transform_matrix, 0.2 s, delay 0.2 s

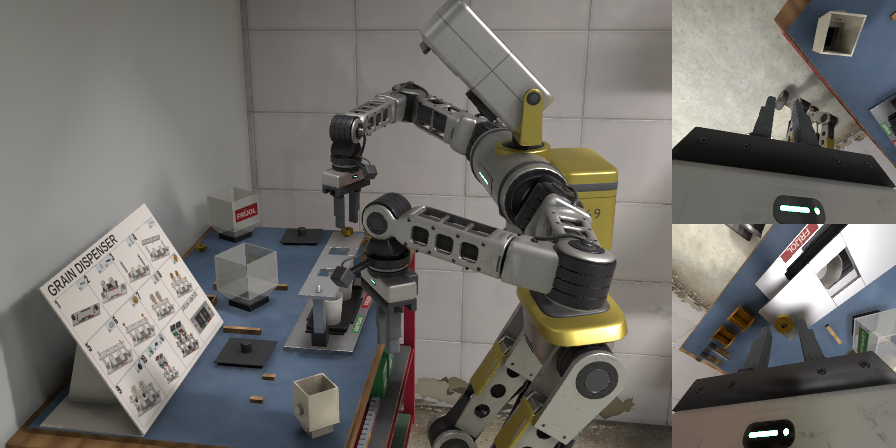R 363 -247 955, 1 -1 -100, 70 72 0, 36. L 343 369 976, 0 0 -100, 28 -96 0, 24. Base. Camera 484 1582 1628, -5 -94 -35, -100 6 -3
right matrix: -0.716 0.698 0.012 0.363 0.698 0.716 -0.009 -0.247 -0.015 0.002 -1.000 0.955; gripper: 0.036
left matrix: 0.959 0.285 -0.001 0.343 0.285 -0.959 -0.002 0.369 -0.001 0.001 -1.000 0.976; gripper: 0.024
base: 0.000 0.000 0.000

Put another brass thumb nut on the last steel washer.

right matrix: -0.716 0.698 0.012 0.363 0.698 0.716 -0.010 -0.247 -0.015 0.001 -1.000 0.962
base: 0.000 0.000 0.003
